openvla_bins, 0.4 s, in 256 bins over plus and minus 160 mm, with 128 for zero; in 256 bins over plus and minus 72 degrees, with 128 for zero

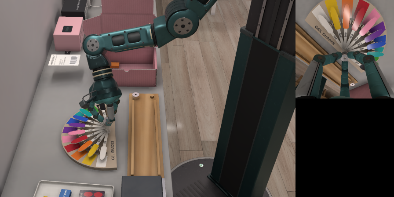R -132 65 1206, -3 77 64, -40 -59 70, 17, tips 0 -17 152, 15 9 153, -15 8 152. Base. Camera 897, 3 -77 -64

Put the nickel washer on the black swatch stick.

128 133 132 128 128 128 4 128 128 128 128 128 128 129 128 129 128 128 128
